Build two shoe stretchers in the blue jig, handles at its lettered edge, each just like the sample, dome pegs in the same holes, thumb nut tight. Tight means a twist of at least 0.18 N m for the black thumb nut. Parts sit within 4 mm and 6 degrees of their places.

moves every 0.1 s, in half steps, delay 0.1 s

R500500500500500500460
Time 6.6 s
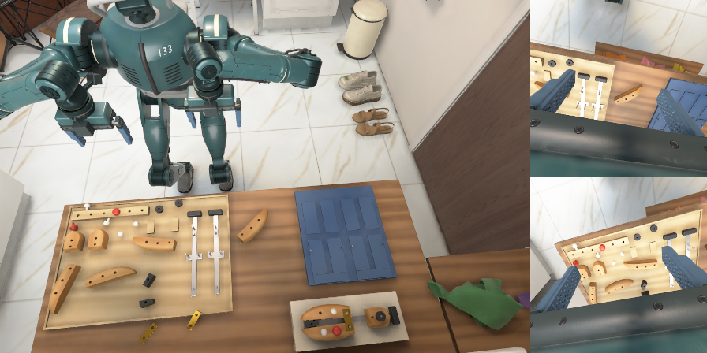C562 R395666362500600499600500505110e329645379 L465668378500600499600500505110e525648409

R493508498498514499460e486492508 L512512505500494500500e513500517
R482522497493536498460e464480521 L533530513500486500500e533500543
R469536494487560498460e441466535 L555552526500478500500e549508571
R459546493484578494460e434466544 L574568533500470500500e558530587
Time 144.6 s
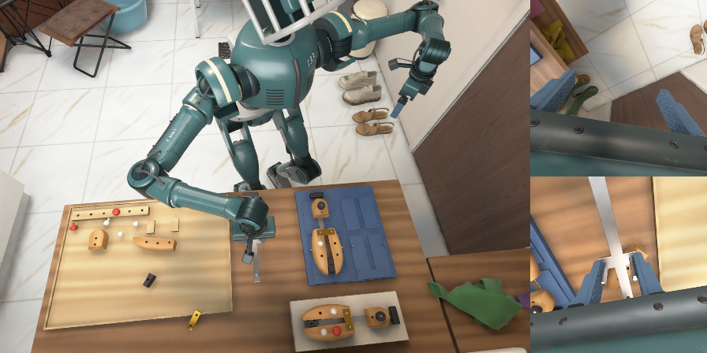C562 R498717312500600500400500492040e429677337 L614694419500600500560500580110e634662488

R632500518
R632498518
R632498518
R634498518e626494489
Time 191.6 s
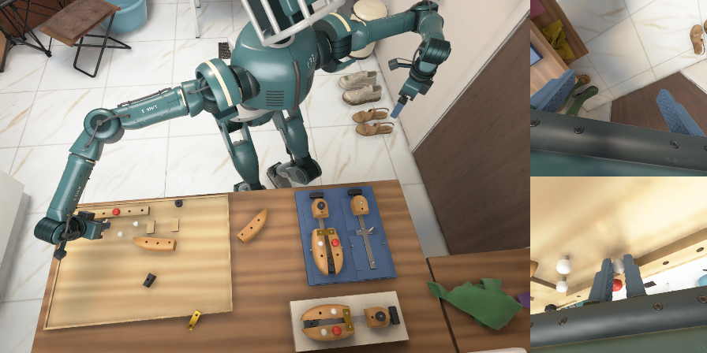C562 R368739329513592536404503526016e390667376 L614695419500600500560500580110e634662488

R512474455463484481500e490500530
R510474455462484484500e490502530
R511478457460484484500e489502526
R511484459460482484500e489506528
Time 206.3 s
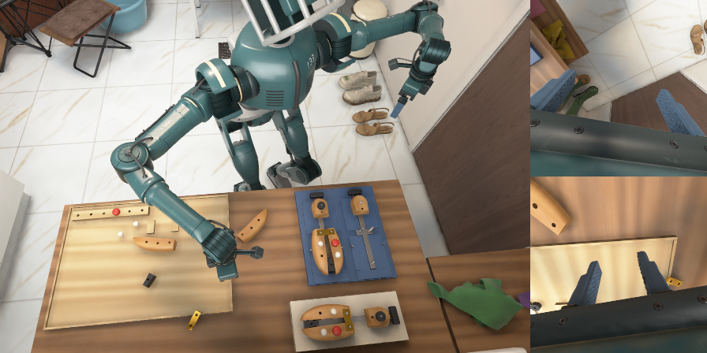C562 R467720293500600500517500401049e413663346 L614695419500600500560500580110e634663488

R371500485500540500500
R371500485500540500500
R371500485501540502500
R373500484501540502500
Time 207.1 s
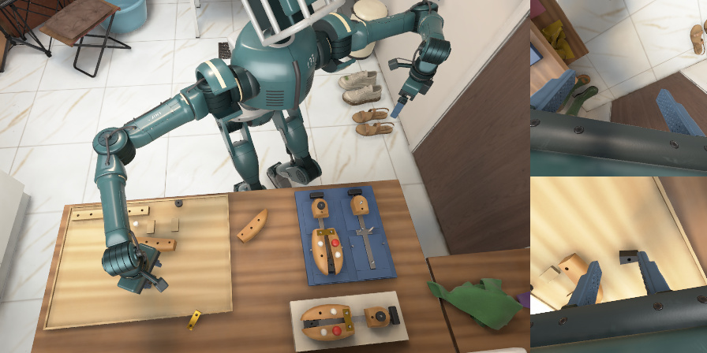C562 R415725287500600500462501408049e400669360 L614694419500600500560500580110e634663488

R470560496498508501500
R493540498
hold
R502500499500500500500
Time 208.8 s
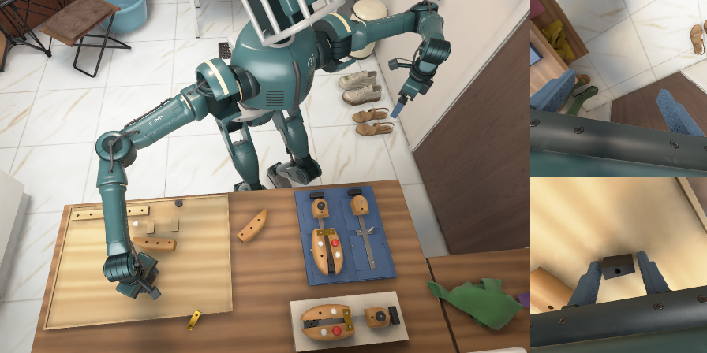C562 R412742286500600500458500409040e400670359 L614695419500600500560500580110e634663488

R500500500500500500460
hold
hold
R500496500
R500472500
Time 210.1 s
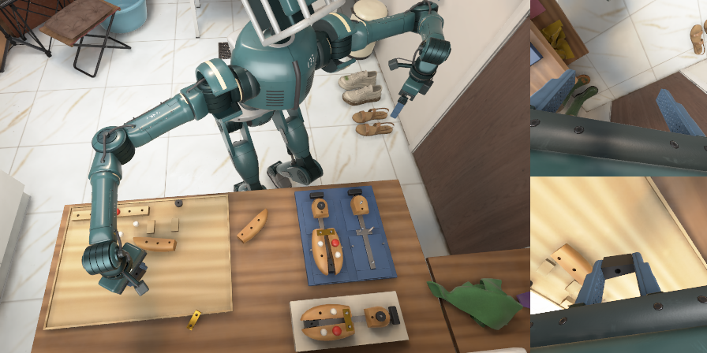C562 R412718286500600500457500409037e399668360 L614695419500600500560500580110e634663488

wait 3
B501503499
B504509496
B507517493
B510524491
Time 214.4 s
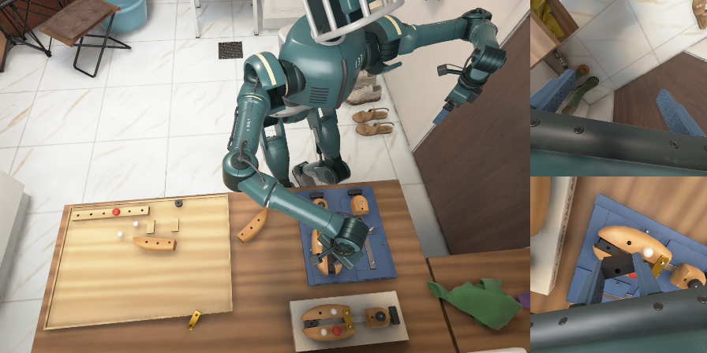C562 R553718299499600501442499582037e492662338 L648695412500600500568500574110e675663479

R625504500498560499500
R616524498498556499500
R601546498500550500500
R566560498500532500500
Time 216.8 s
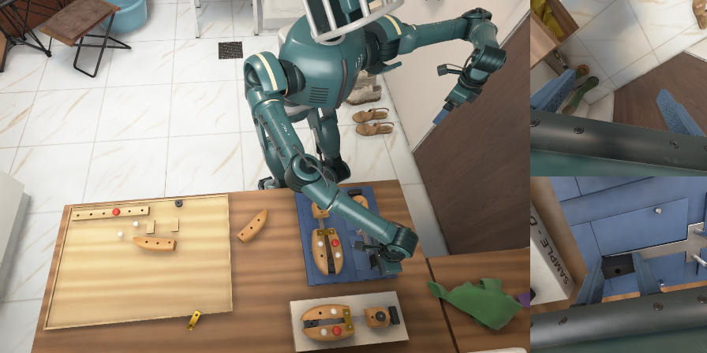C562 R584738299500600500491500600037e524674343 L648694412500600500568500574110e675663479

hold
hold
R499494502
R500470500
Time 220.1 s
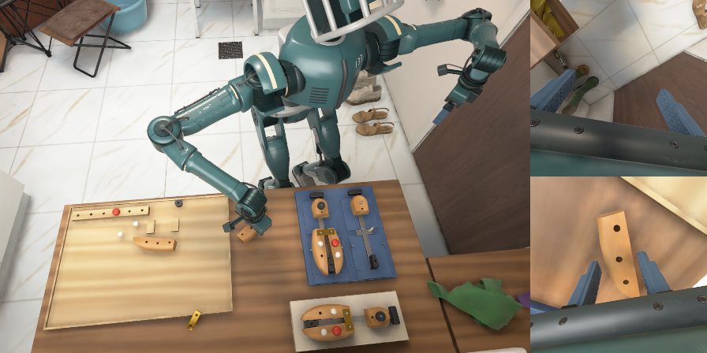C562 R491742328500600500428499569050e431671371 L648694412500600500568500574110e675663479

hold
R500500500
R500500500500500500460
R500500500500500500460
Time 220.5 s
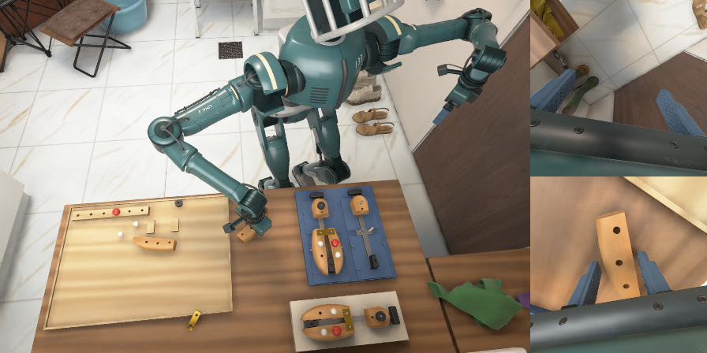C562 R491743328500600500428500569048e431671371 L648695412500600500568500574110e675663479

R500500500500500500460
R500500500500500500461
hold
hold
R500484500
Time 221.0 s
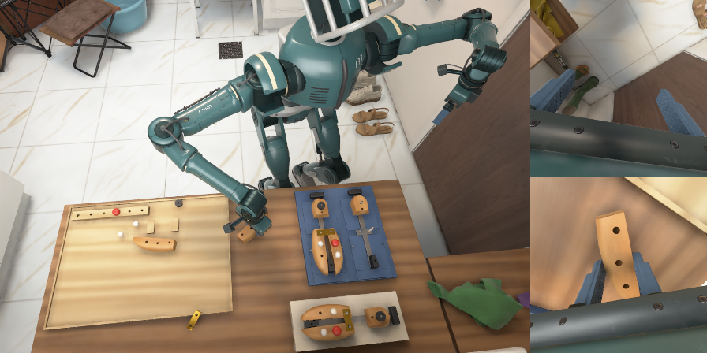C562 R491743328500600500428500569037e431671371 L648695412500600500568500574110e675663479

R500454500
R499432498
R500428500
R502446499500500500500
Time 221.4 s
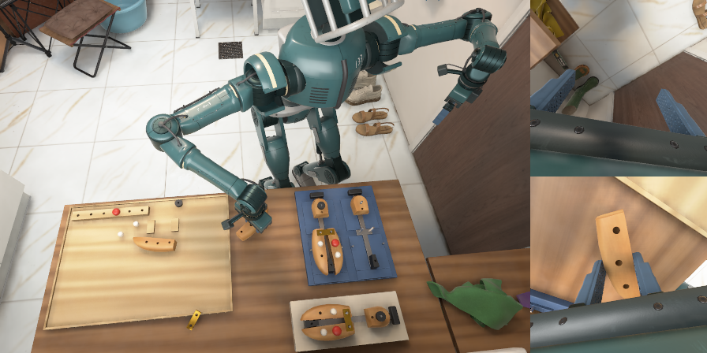C562 R491731328500600500428500569037e430670373 L648694412500600500568500574110e675663479

R500472500
R500494500
hold
hold
R506468498500494500500
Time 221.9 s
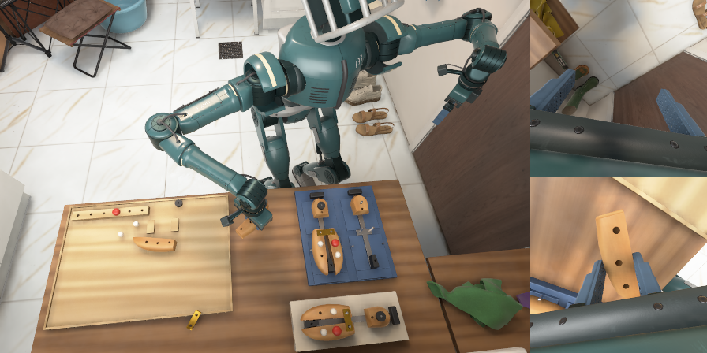C562 R491728328500600500428500569037e430669373 L648695412500600500568500574110e675663479

R513438496500482500500
R538436493500452500500e521480471
R559456489500422500500e537476454
R571478486500408500500
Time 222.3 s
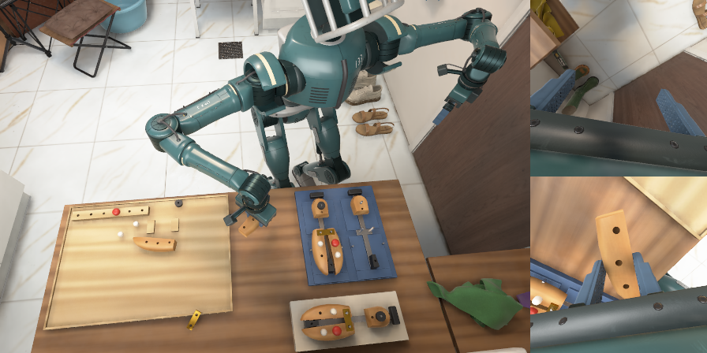C562 R496718327500600500414500550037e434666367 L648694412500600500568500574110e675662479

R571492486499406498500
R571500486499404498500
R571500486499404498500
R573500485499404498500e554484455
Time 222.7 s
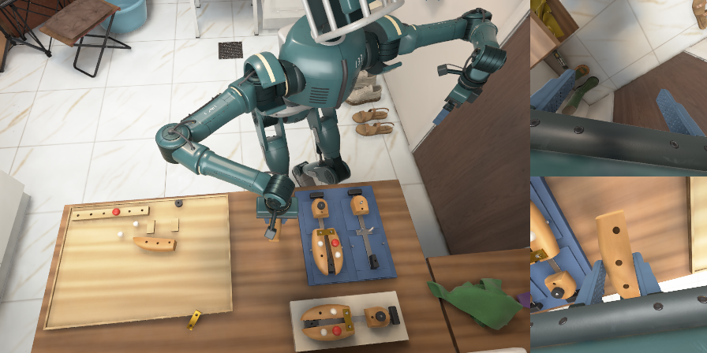C562 R511716324500600500401500484037e445664356 L648694412500600500567500574110e675663479

R573500485499404498500e558488456
R571500486499404498500e557492461
R571500488500406500500e562498462
R571500486498406501500e561496466
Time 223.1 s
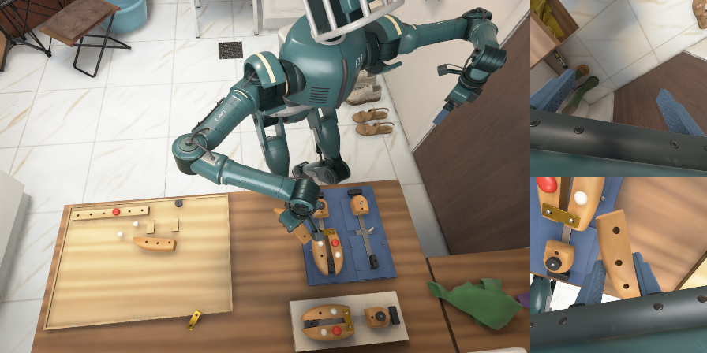C562 R526716322500600500434500425037e457662348 L648695412500600500568500574110e675663479

R571500486498404499500e560494470
R571500486499404498500
R571500486499404498500
R573500485499404498500
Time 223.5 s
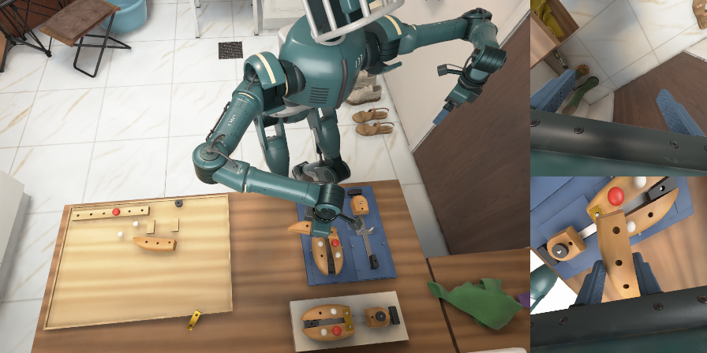C562 R541716319500600500497500400037e471662342 L648694412500600500568500574110e675663479

R571500486498404499500
R571500488498404501500
R571500486500404500500
R571500486499404498500
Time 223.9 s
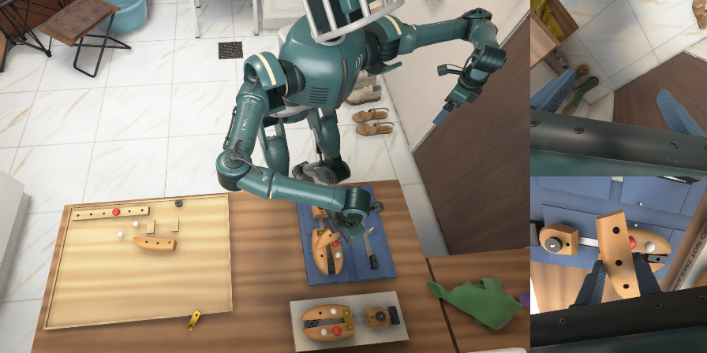C562 R556716316500600499562500421037e486663338 L648694412500600500568500574110e675663479

R571500486499404498500
R571502488498404499500e572500498
R569506487498408499500e573498502
R551526490498430499500
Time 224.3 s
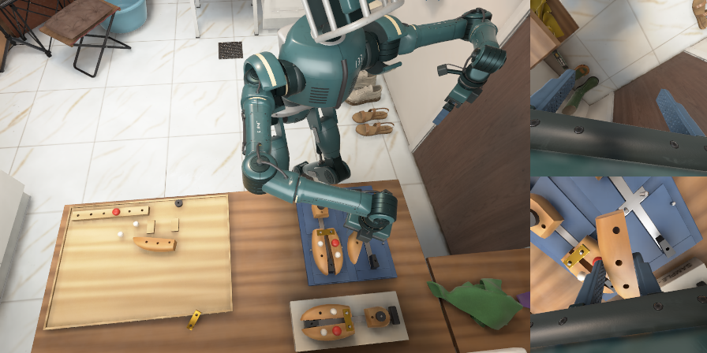C562 R571716313501600500598499478037e501663338 L648694412500600500568500574110e675663479

R529544494498458501500
R512536497500480500500
hold
hold
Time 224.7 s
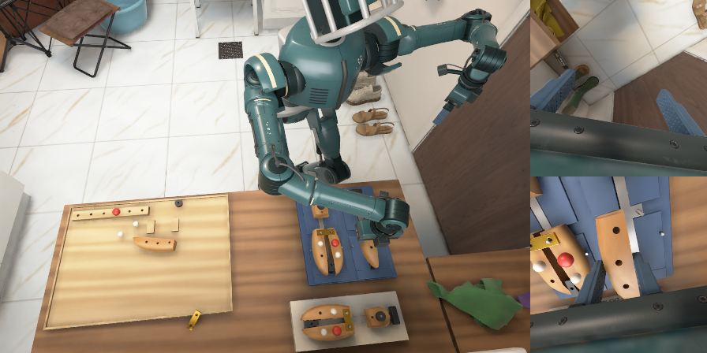C562 R576723312500600500600500506037e505666338 L648694412500600500568500574110e675663479

hold
hold
hold
R500506500498502501500
R500512500
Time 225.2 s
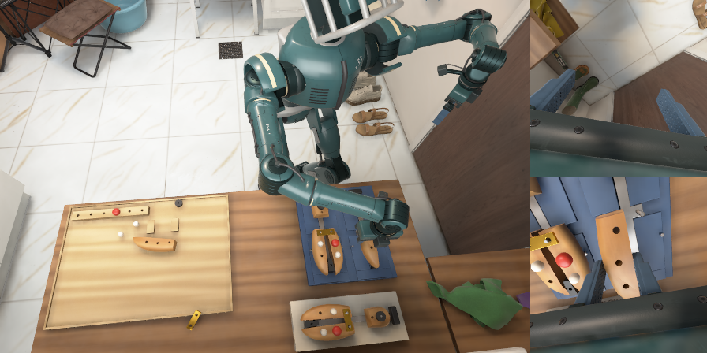C562 R576723312501600499600499506037e505666338 L648695412500600500568500574110e675663479

R500516500
R500516500
R500524500
R500532500
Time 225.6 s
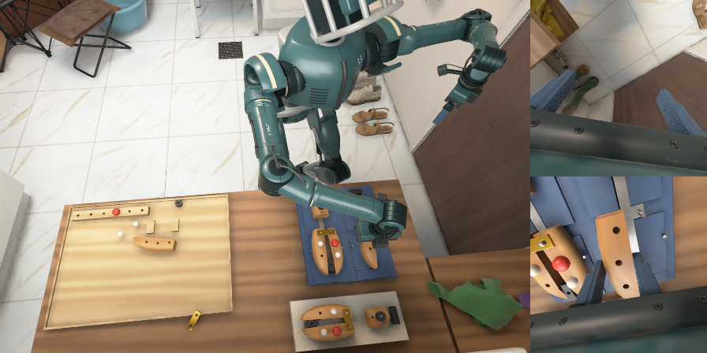C562 R576727312500600499600500505037e505668338 L648694412500600500568500574110e675663479

R500536500
R500534500
R500534500
R500532500
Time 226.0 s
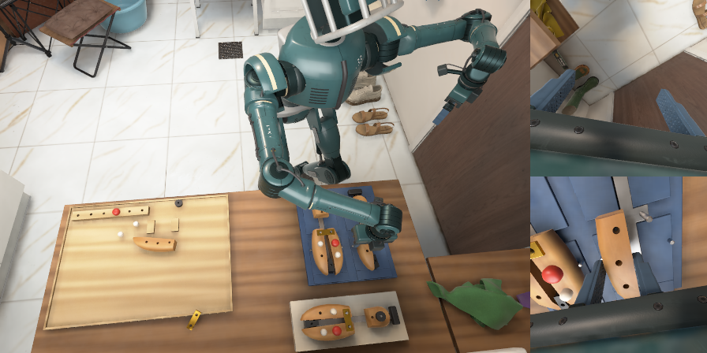C562 R576735312500600499600500505037e506672338 L648694412500600500568500574110e675663479

R500520500
hold
hold
hold
R498504501499500498515
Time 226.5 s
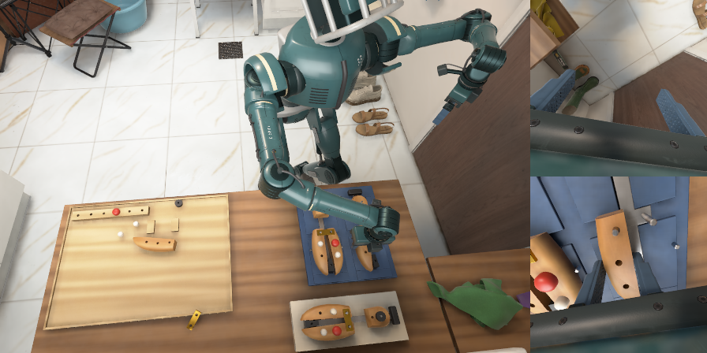C562 R576737312500600499600500505037e506673338 L648694412500600500568500574110e675663479

R498504501499500498506
R500504500
hold
R502484499
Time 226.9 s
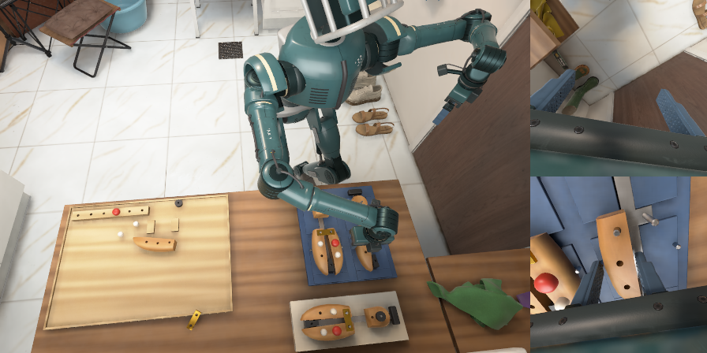C562 R576737312501600498600499505043e505673338 L648694412500600500568500574110e675663479

R500452500
R481424499500506500507
R446416501500516500500
R409434501502528499500
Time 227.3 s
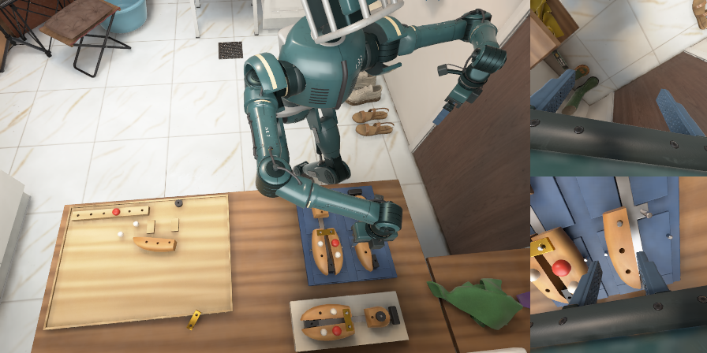C562 R572724312501600498600499500050e500667338 L648695412500600500568500574110e675663479

R382466502502536499500
R370492502502540501500
R363502502502540501500
R363502502502540501500
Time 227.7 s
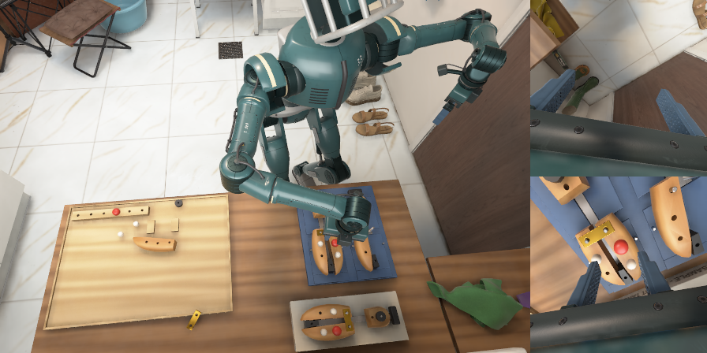C562 R546720312501600499596499474050e475665340 L648695412500600500568500574110e675663479

R364500504501540502500e385500543
R364500504501540502500e392500552
R364500504502542499500e397500561
R363502502502542499500
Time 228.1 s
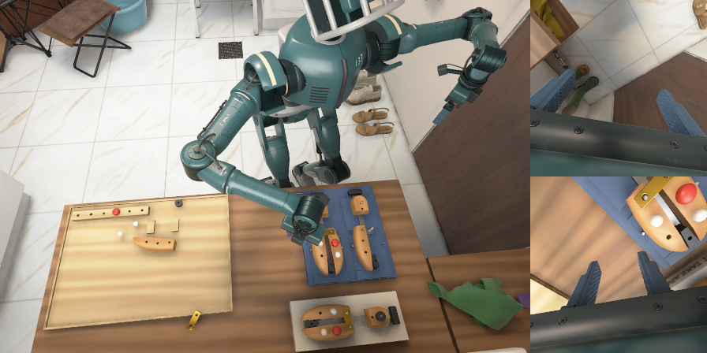C562 R517720313501600499585499447050e452665351 L648695412500600500568500574110e675663479

R365500501501540502500
R363500502501540502500
R364500504501540502500
R364500504502540501500
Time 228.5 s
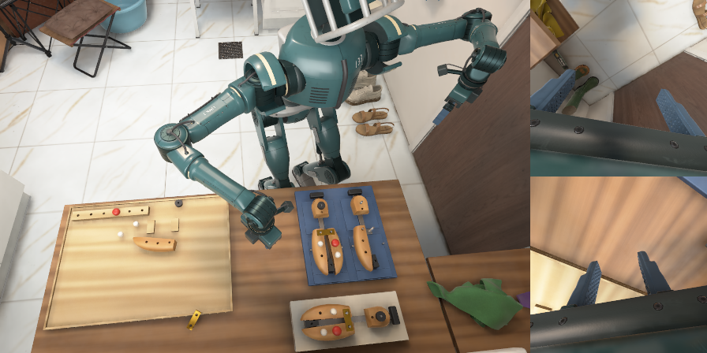C562 R489720313501600499566499424050e435668366 L648695412500600500568500574110e675663479

R365500501501540502500
R365500501501540502500
R365500501500540500500
R365498501500540500500
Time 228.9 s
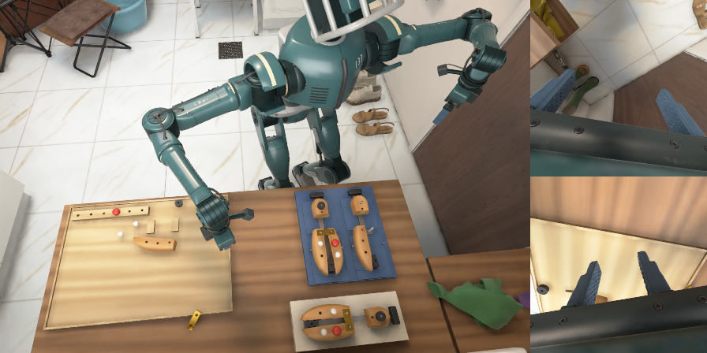C562 R461720313501600499541499409050e426669380 L648694412500600500568500574110e675663479

R365498501501540502500
R366500503501540502500
R366500503501540502500e493506525
R368510502501540502500e496508516
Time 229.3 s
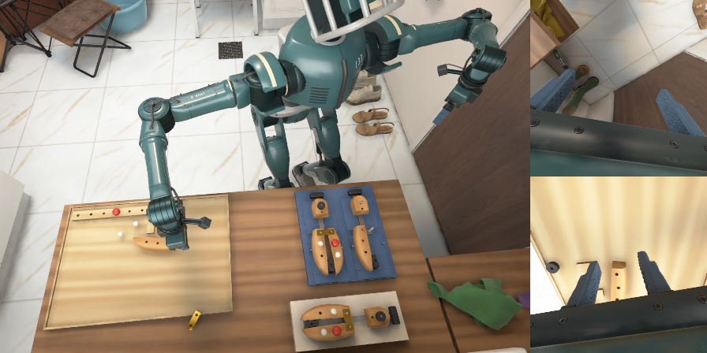C562 R433720313501600500513500401050e422670388 L648695412500600500568500574110e675663479

R376526502501538502500e500504506
R402546501499530502500e502500499
R446560501499516502500e504502499
R481554499
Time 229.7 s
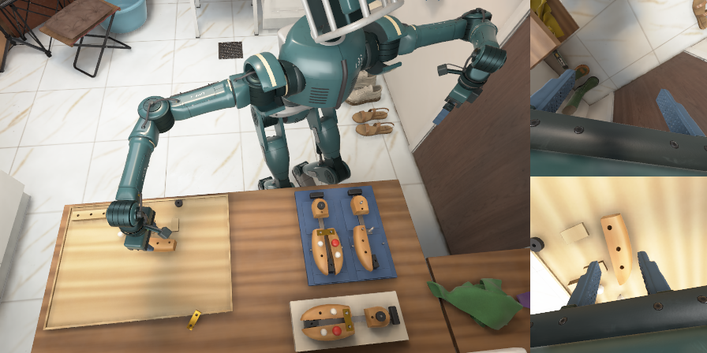C562 R413729314500600500492500400050e422671389 L648694412500600500568500574110e675663479

R498528499
R499506498500500500500
hold
R502500499
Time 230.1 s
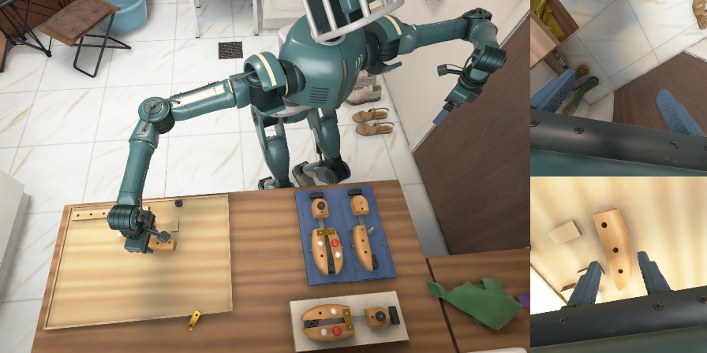C562 R412732314500600500491500400050e422671388 L648695412500600500568500574110e675663479

hold
R500504500
R500518500
R502534501
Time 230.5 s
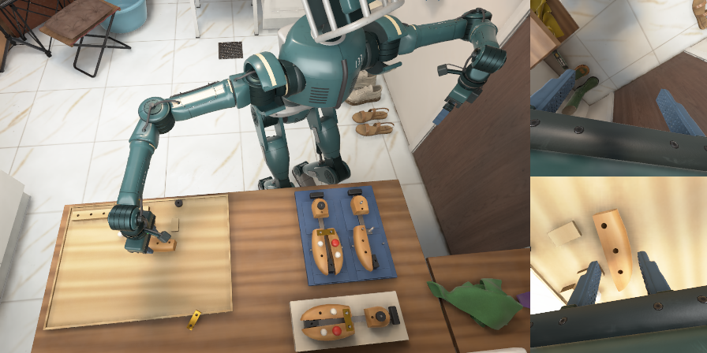C562 R412733314500600500492500400050e422671388 L648695412500600500568500574110e675663479

R504542501
R502538501
R500524500
R500510500
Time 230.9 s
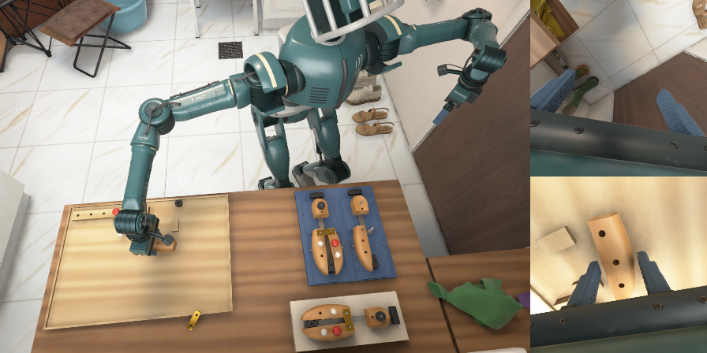C562 R413741314500600500491500400050e423671387 L648694412500600500568500574110e675663479

hold
hold
R500500500500500500460
R500500500500500500460
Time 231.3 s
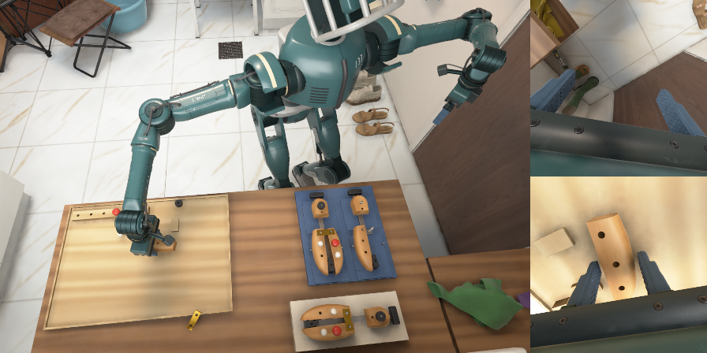C562 R413741314500600500492500400044e423671387 L648694412500600500568500574110e675663479

R500500500500500500460
R500500500500500500462
R500494500
R500468500
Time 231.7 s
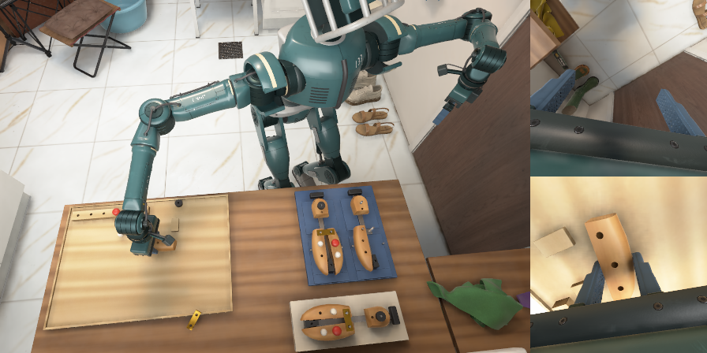C562 R413741314500600500492500400037e423671387 L648695412500600500568500574110e675663479

R502440499
R502428499
R500434500
R500460500
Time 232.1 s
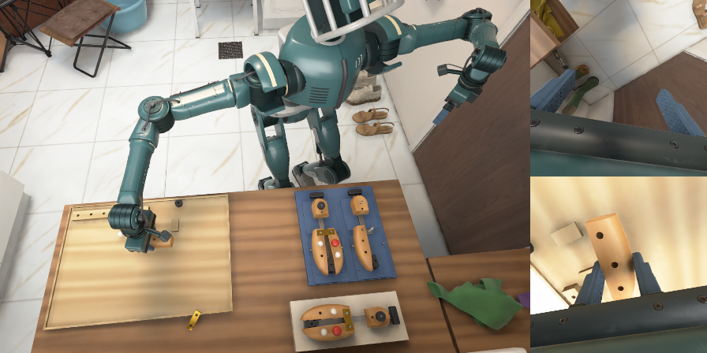C562 R413728314500600500491500400037e422671389 L648695412500600500568500574110e675663479

hold
hold
hold
R508472500500496500500
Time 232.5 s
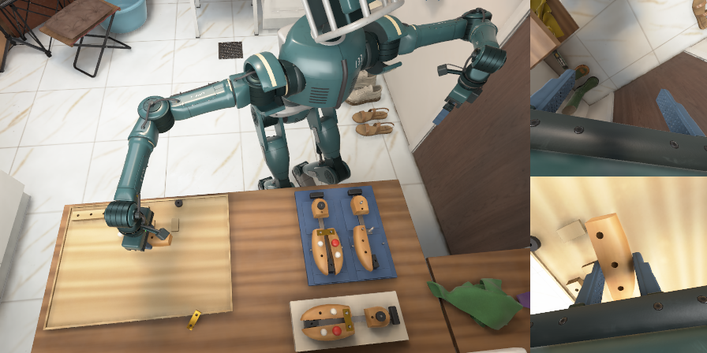C562 R413726314500600500491500400037e422670389 L648694412500600500568500574110e675663479

R525446499500492500500
R564446498500482500500
R599468499500472500500
R622486498500466500500
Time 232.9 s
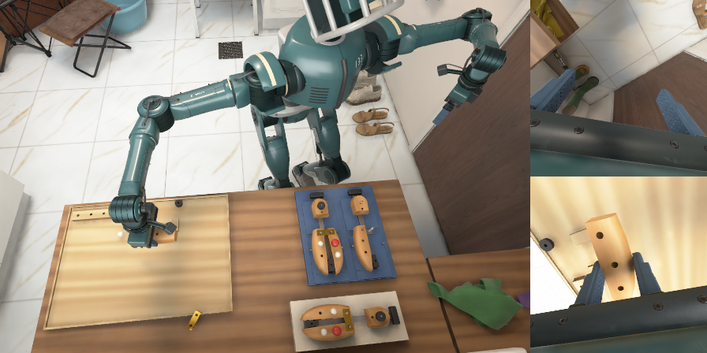C562 R425717314500600500504500400037e422670389 L648694412500600500568500574110e675663479

R627496499500464500500
R629500501501464498500
R629502499501464498500
R629500499501462498500
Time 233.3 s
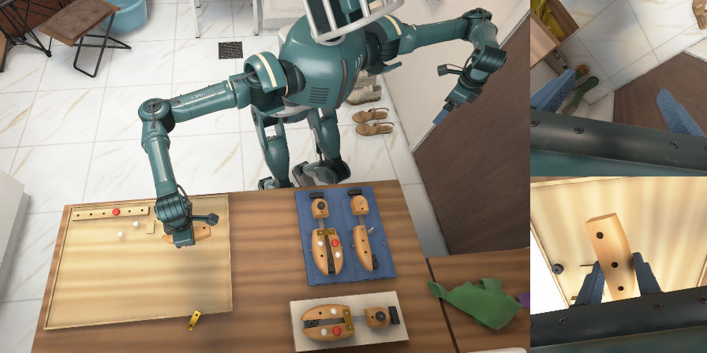C562 R451716314500600500529500404037e424669384 L648694412500600500568500574110e675663479

R629500499500462500500
R629500499500464500500
R629500499500464500500e538490437 Le498500501
R627500499501464498500e546486435
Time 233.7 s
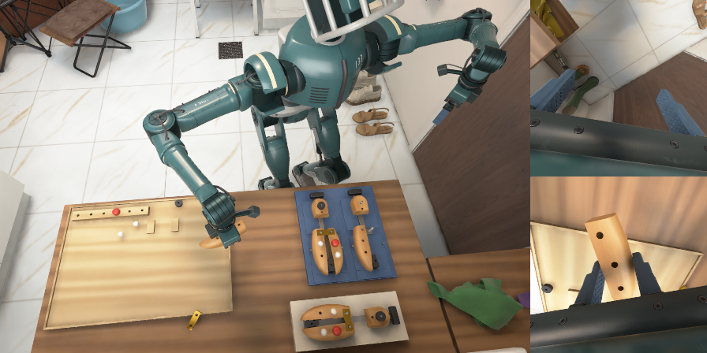C562 R478717314499600500554500416037e431668372 L648694412500600500568500574110e675663479

R627498499499464498500e550484436
R627502501499464498500
R627500499500464500500
R627500499502464499500
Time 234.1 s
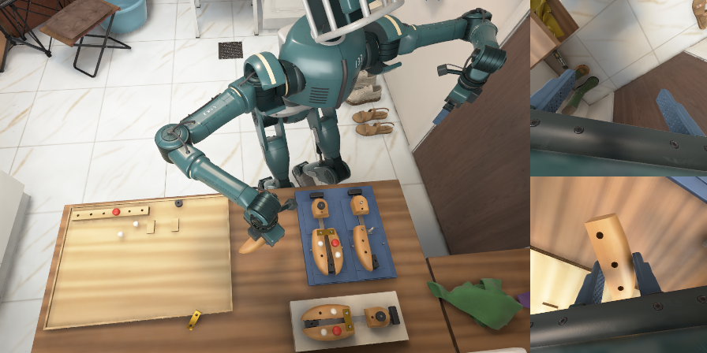C562 R504716314499600500574500432037e443666357 L648694412500600500568500574110e675663479

R627500499500464500500
R627500499499462498500
R627500499499462498500e599492447
R627500499499464498500e605490453
